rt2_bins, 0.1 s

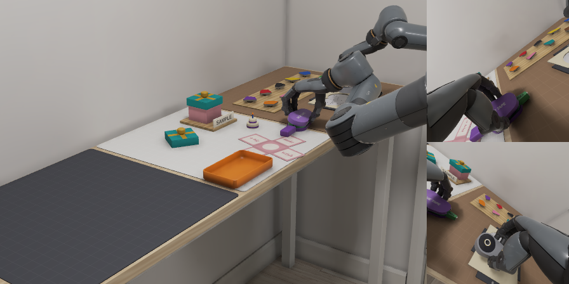R 577 -325 82, 2 4 -100, 100 -5 2, 34, tips 17 21 124, 26 74 125, 6 71 125, -14 68 121. L 626 -119 39, 28 -1 -96, -96 -2 -28, 43, tips 17 -15 124, 26 -73 125, 6 -76 125, -15 -77 121. Camera -207 1451 659, 55 -75 -37, -81 -58 -2

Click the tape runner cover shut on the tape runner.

0 128 128 128 128 128 128 205 128 128 128 128 128 128 128 128 128 128 128 128 129 128 127 127 141 127 183 128 128 128 128 128 128 128 128 128 128 128 128
